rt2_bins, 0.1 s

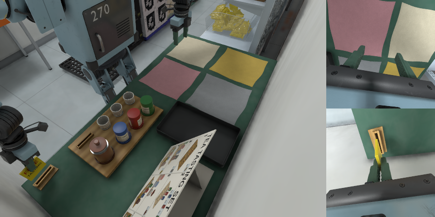R 240 -612 108, 5 -25 -97, 98 18 0, 5. L 304 218 186, 1 1 -100, 1 100 1, 74. Base. Camera 777 -524 729, -40 48 -78, 80 60 -4

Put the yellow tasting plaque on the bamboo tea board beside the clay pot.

0 128 134 128 128 128 127 243 128 128 128 128 128 128 83 128 128 128
